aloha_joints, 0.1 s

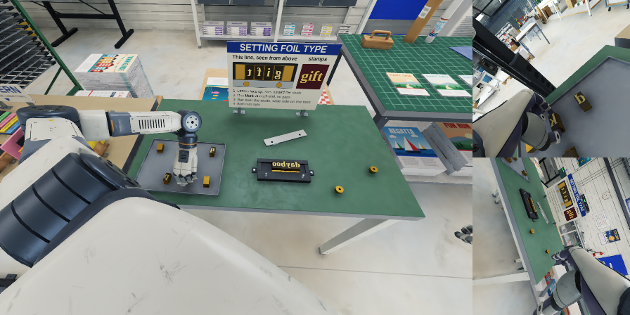R joints -5 55 15 124 74 -67 -47, 469 -340 209, 41 -12 -91, 48 87 10, 96, tips 15 -12 123, 21 106 124, 4 106 125, -13 107 122, -28 104 102. L joints 10 74 -38 103 96 -93 -133, 283 411 28, 0 0 -100, 88 47 0, 18, tips 15 -23 124, 15 -70 126, 7 -44 74, -10 -40 66, -22 -39 59. Torso joints 797. Base. Head 37 54. Camera 109 44 649, 47 36 -81, 60 -80 0
[0.182, 1.294, -0.656, 1.792, 1.671, -1.626, -2.321, 0.19, 0.015, -0.023, 0.124, 0.015, -0.070, 0.126, 0.007, -0.044, 0.074, -0.010, -0.040, 0.066, -0.022, -0.039, 0.059, -0.095, 0.959, 0.263, 2.161, 1.300, -1.177, -0.817, 1.00, 0.015, -0.012, 0.123, 0.021, 0.106, 0.124, 0.004, 0.106, 0.125, -0.013, 0.107, 0.122, -0.028, 0.104, 0.102, 0.797, 0.000, 0.000, 0.000, 0.646, 0.938]

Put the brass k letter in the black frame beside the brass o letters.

[0.183, 1.297, -0.655, 1.796, 1.675, -1.627, -2.319, 0.02, 0.016, -0.038, 0.121, 0.017, -0.053, 0.121, 0.007, -0.044, 0.071, -0.010, -0.040, 0.063, -0.021, -0.039, 0.056, -0.095, 0.959, 0.263, 2.161, 1.299, -1.177, -0.817, 1.00, 0.015, -0.012, 0.123, 0.021, 0.106, 0.124, 0.004, 0.106, 0.125, -0.013, 0.107, 0.122, -0.028, 0.104, 0.102, 0.797, 0.000, 0.000, 0.000, 0.648, 0.935]
